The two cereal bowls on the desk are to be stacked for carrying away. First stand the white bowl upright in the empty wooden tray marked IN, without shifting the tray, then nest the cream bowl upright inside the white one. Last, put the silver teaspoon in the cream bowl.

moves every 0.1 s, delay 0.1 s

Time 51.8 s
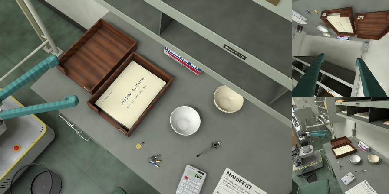C568 R424728364587507549451511587190e251628350

hold
R504501500498499500500
R509502499495497499500
R516504498490496499500
R523506498487494499500
R526507498485493498500
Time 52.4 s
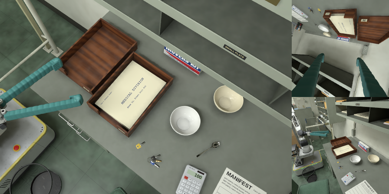C568 R432730363583514553445525580190e256629348

R528508497483493498500
R528508497483493498500
R529508497483493498500
R530508497483493498500
R528507498483493497500
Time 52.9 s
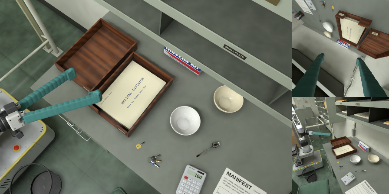C568 R446734361576529558436547561190e269630342

R528508497483493497500
R529508497483493498500
R529508497484493498500
R529508497484493497500
R528509497483493497500
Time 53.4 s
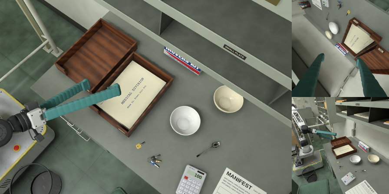C568 R462739359568545558430564533190e282632339

R528510497483493497500
R529511498483493497500
R529511497483494497500
R529512498484494497500
R528512497484493497500
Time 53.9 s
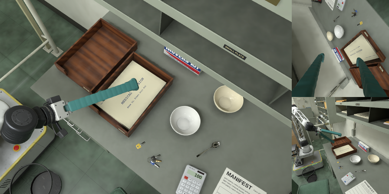C568 R478746357561562549430572498190e296635338

R529514497483493497500
R529513497483493497500
R529514498483493497500
R529515496483493497500
R529515497483493497500
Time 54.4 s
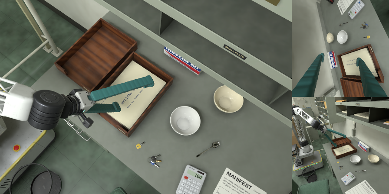C568 R494753355557574536435567465190e311640339

R529516497483493497500
R529517497483493497500
R529517497483493497500
R529518497483493497500
R529519497483493496500
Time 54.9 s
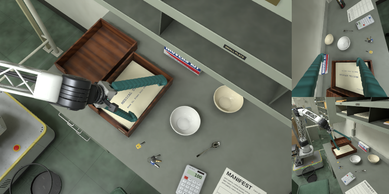C568 R508762353555581522443555439190e326646343

R529519497483493496500
R529519497483493497500
R528519497483493497500
R529520497483493497500
R529519497483493496500
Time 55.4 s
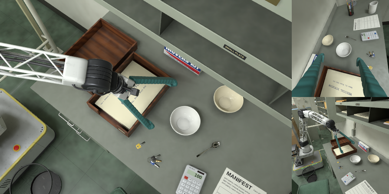C568 R524772351555583504456534417190e340654349

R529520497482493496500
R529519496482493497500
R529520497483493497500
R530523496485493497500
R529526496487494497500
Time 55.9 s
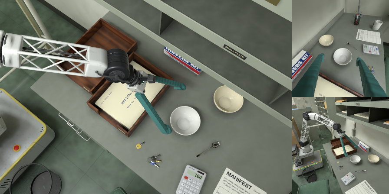C568 R541785348559580486470505405190e355663356

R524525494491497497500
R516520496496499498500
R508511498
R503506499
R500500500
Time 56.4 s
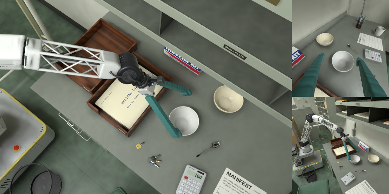C568 R548793346560578483472500404190e362670358

hold
hold
R495498498
R486498494
R476497490
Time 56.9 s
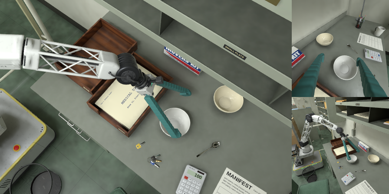C568 R545792346561578483472500404190e360667357

R467499486
R473507487
R488521490500500501486
R501528494
R504522497
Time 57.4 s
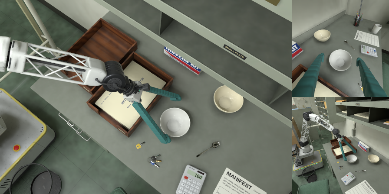C568 R535799340561578483473500404190e354663355

R503511499
R502505500
hold
R500499500500500500460
R500500500500500500460
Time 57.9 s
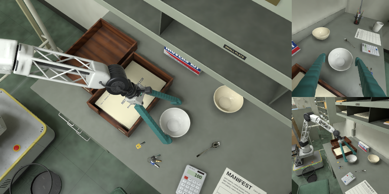C568 R536802340560578483472500404167e357665355

R500500500500500500461
hold
hold
hold
hold
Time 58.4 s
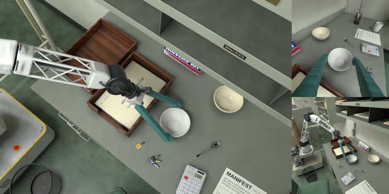C568 R536802340560578483472500404148e357665354

hold
R498488502
R496476504
R494461507
R491455510
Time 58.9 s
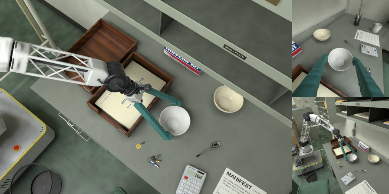C568 R535794341560578483472500404148e353662355

R483454518500499499500
R474462526500498499500
R468474533500497499500
R464483538500496500500
R463490539500496501500
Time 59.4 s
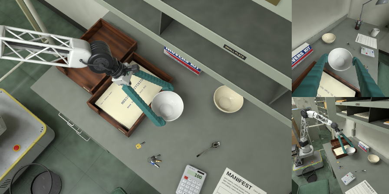C568 R520776359563577485477500403148e336651360

R463492540501496502500
R463493540501495502500
R462494539501495501500
R461494540501496501500
R462495540500496502500
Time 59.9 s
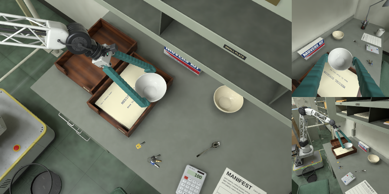C568 R500773381563577490484500401148e319643366

R463496540500495502500
R462496540501495501500
R462497540501495501500
R462498540501496501500
R462499540501496502500
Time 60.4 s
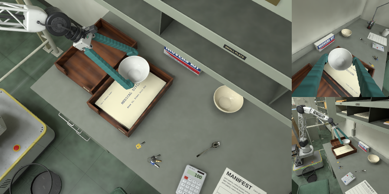C568 R483772400564577494491499400148e304638370

R462499540501495502500
R462500540501495501500
R462501540501495501500
R463502541501495501500
R463502540501495502500
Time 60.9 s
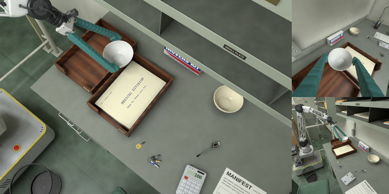C568 R461772425564577499500500400148e292635372

R462502540500495502500
R462503539500495501500
R465505537501496501500
R470508532501497501500
R479512523501498502500
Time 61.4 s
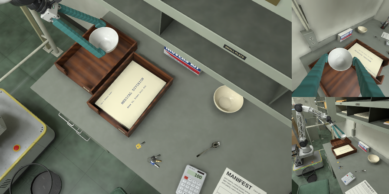C568 R444775444564577503506499400148e284634375

R487512514
R494509506501499501500
hold
hold
hold
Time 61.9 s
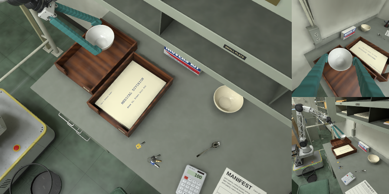C568 R441779447563578504507500400148e284634376

R499508500
R497519499
R496530499
R495535499
R497535500
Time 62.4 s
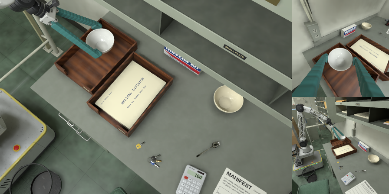C568 R440792446563577504507500400148e288635380

R499529499
R499519499
R500512500500500501520
R500505500
hold
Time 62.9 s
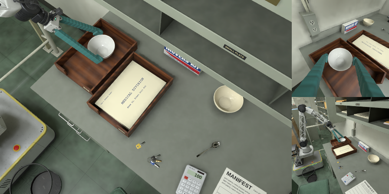C568 R440800446563578504507500400151e293637383

hold
hold
hold
hold
hold
R495489500
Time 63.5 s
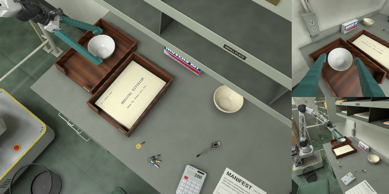C568 R440800446563578504507500400168e293637383

R492477499
R493464496
R501460492500500500504
R520466485500500499500
R540480481500500499507
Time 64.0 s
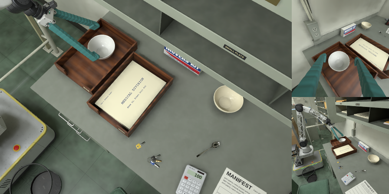C568 R441783443563577505507500400169e284634376

R550490479500500499500
R552491478500501497503
R552492477
R553492478499501497503
R552491478499500497500
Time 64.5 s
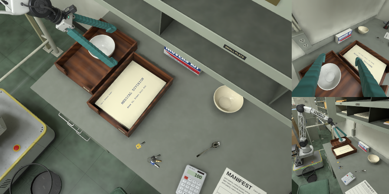C568 R470778430564577505507500400181e298637376

R552492478500500496503
R552491477
R553493477500501497500
R553495477499501497500
R552496477499501496504
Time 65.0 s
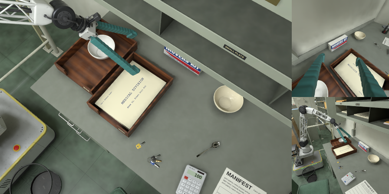C568 R498775417566575505507500400185e315643374

R552496478
R553497477
R553499477500501497500
R552500477
R552500477500500497500
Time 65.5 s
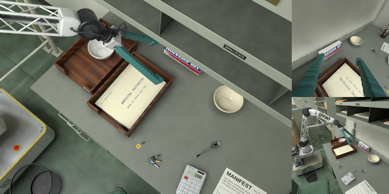C568 R526774405567574505507500400187e335652372

R553502478500500497500
R553503477
R552505478500501496500
R552505478
R551506478
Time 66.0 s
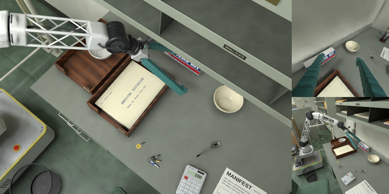C568 R551776393568573505506501400187e356666368

R552507477
R552507479
R552507478
R552507479
R552508478500500496500
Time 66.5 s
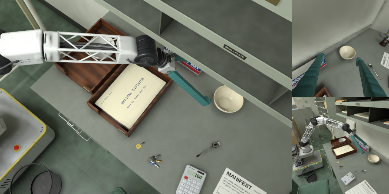C568 R581780380568573505506500400187e379686364

R552509479
R547513483
R541518488
R529519494
R518516499
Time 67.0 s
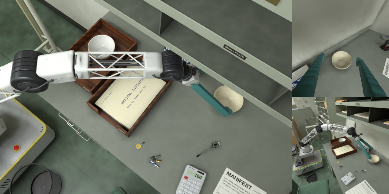C568 R601789372569572505507500400187e399712360

R508508502
hold
hold
hold
R500507496
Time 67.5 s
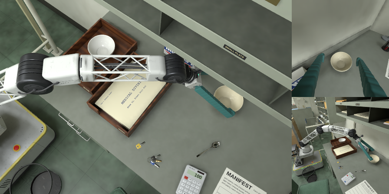C568 R603790372570571505506500400187e400713360

R501513492
R505520494
R508522498500500500488
R508522499
R505513499
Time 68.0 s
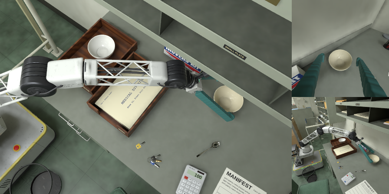C568 R605801370570571505506500400187e403718359

R502505500
hold
hold
R500499500500500500460
R500500500500500500460
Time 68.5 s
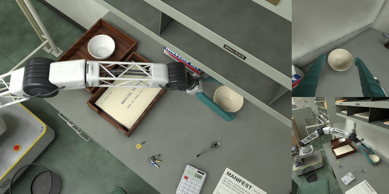C568 R606802370570571505506500400171e403719359

R499500500500500500461
R499499500
hold
hold
hold
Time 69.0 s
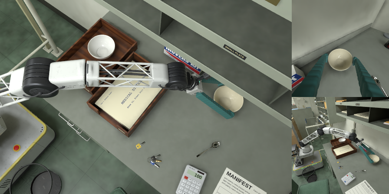C568 R606802370570571505506500400147e403719359

hold
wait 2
R498489501
R495476502
R491459504
R487452506
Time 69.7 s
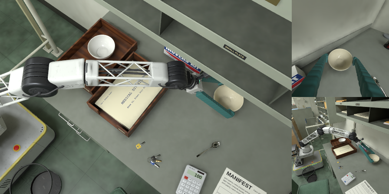C568 R604794371570571505506500400147e401715359

R476454510500498500500
R465463515500496500500
R455473519500494500500
R450484521500493501500
R449491521500493502500
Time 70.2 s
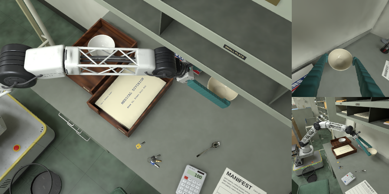C568 R585777380572569510514500401147e382689360

R448493521500492503500
R448494521500492503500
R448494521500492503500
R449494522500492502500
R449494522500492502500
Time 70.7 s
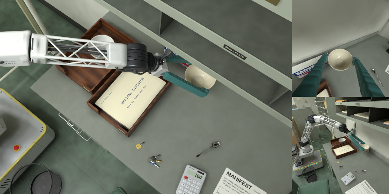C568 R561774391570569518526500403147e361668361

R449495522500492502500
R448495523500492503500
R449496523500492502500
R449496522500492502500
R449497521500492502500
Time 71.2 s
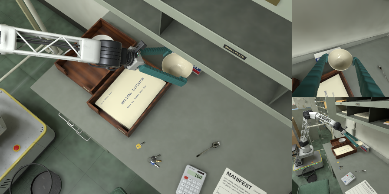C568 R531772404566570528540499408147e341654361

R448496522500491502500
R448497523500491502500
R448498523500492502500
R449499523500492502500
R449499522500491501500
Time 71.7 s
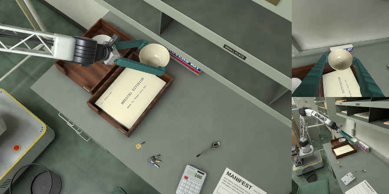C568 R503772417561570537552499414147e322645362

R449499522500491501500
R449499522500492502500
R448500522500492502500
R449500522500492501500
R449500522500491501500
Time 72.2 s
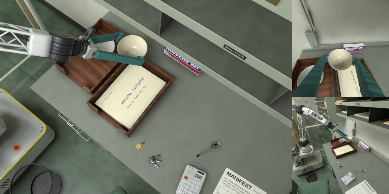C568 R476772429556570544563499422147e305638361

R449501523500491502500
R449500522500491502500
R450501521500492501500
R453503520501493501500
R458508519500494501500
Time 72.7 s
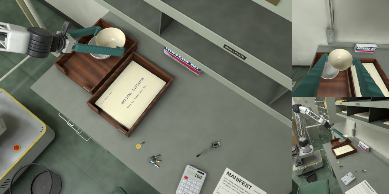C568 R449773441549570551573499431147e290633361

R470511513
R482512508500498502500
R492507503
hold
hold
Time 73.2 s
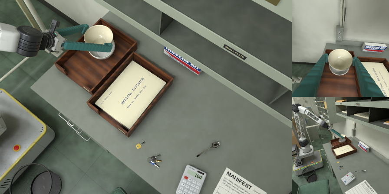C568 R440778445546571553575500434147e287633361

hold
R500511500
R500523500
R500531500
R499531500
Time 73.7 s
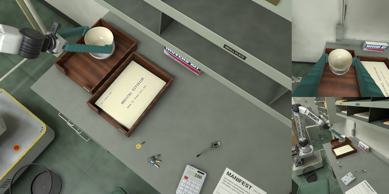C568 R440786445547571553575500434147e292634363

R500525500500500500500
R500516499500500500521
R499507499
R499502500
hold
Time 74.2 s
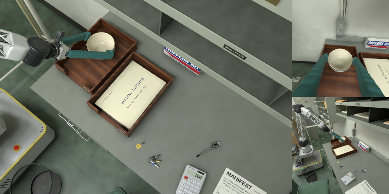C568 R440794445547570553575500434148e297635364

hold
hold
hold
hold
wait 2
R498490497
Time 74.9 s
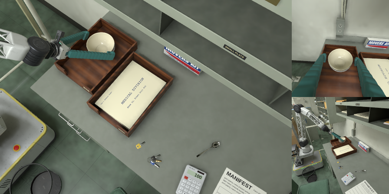C568 R440794445547571553575500434168e297635364

R495478493500500500497
R495465487
R501462481500500500482
R515470473500501500500
R531483467500503500467
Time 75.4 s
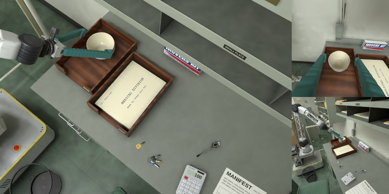C568 R441778437547570553575500434162e287633359

R540492465500503500500
R542494465500503499466
R543497465500504499500
R542496465500504499468
R542496465500504498500
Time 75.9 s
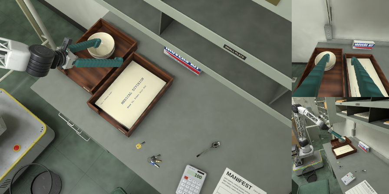C568 R462775417549570552572501430118e300636355

R542495465500504498472
R542496466500504498500
R542497465499504499478
R542498465500504499500
R542497465500504498484
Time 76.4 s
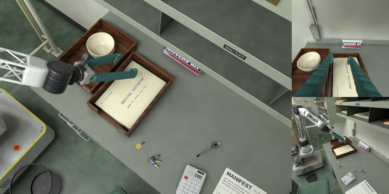C568 R482773399551570549568501427078e315641349

R543499465500505498500
R542500466500505498485
R542501465500504498500
R542501465500504498490
R542502465500504498500
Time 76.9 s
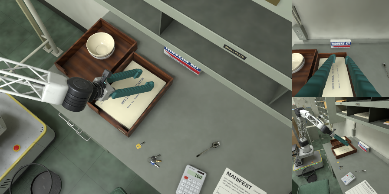C568 R507773378555569546563501423053e331649342

R542503465500504498493
R542504465500504498500
R542505465500504498496
R542506465500504498500
R542506466500504498500
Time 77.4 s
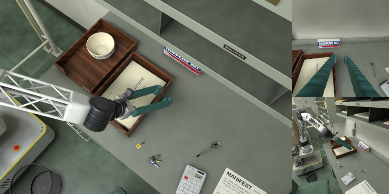C568 R527776360558569543560501420043e348660334

R542507465500504498500
R542508465501504498500
R542509466501504498500
R542509466500504498500
R541509466500504497500
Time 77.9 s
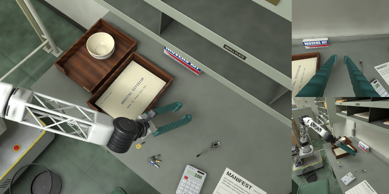C568 R549780340560569541555501417043e366675324

R541510466500504497500
R542509465501504498500
R542509466501504498500
R542512467500504497500
R541514470500504497500
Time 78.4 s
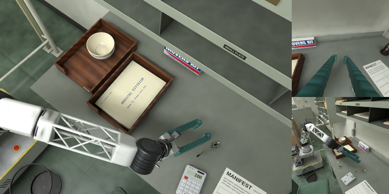C568 R570786321562569538551501414043e383696314

R537522479
R529527490
R520525498500502497500
R511518502
R504509503
